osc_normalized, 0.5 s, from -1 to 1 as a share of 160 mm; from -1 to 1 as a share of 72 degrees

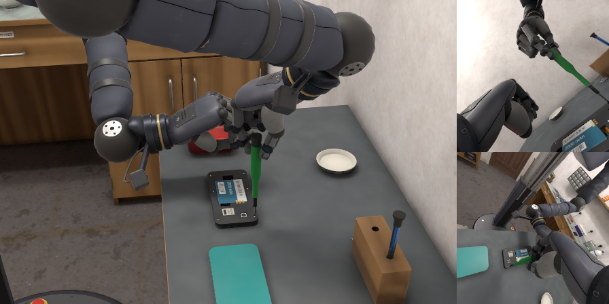R 500 -154 1018, 1 12 -99, -87 50 5, 0, tips 14 38 124, 18 62 125, 7 45 63, -10 43 56, -22 42 51. L 489 -36 962, 83 26 -49, -51 2 -86, 0, tips 21 -44 81, 17 -48 124, 6 -44 74, -10 -40 66, -23 -38 60. Base. Camera 509 -868 1489, -6 83 -56, 100 7 -1

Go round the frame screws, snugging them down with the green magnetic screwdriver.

[-0.005, -0.010, 0.000, 0.000, 0.000, -0.148, 1.00, 0.000, 0.000, 0.000, 0.000, 0.000, 0.000, 0.000, 0.000, 0.000, 0.000, 0.000, 0.000, 0.000, 0.000, 0.000, 0.000, 0.000, 0.000, 0.000, 0.000, 0.000, 1.00, 0.000, 0.000, 0.000, 0.000, 0.000, 0.000, 0.000, 0.000, 0.000, 0.000, 0.000, 0.000, 0.000, 0.000, 0.000, 0.000, 0.000, 0.000]
